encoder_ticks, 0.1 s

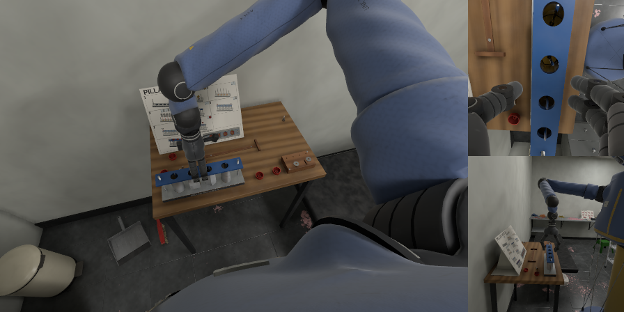R joints 101 28 -115 126 -68 -6 14, 569 -70 141, 3 1 -100, -99 14 -2, 66, tips 0 -45 178, 15 44 179, -15 44 179. Torso joints 827. Head -22 53. Camera 126 -33 783, 55 -22 -81, -38 -92 0
3192,2361,741,3487,1270,1983,2211,66,0,-45,178,15,44,179,-15,44,179,827,1793,2655

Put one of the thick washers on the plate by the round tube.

3198,2365,745,3492,1267,1989,2213,51,0,-37,162,15,34,160,-15,34,160,827,1794,2655
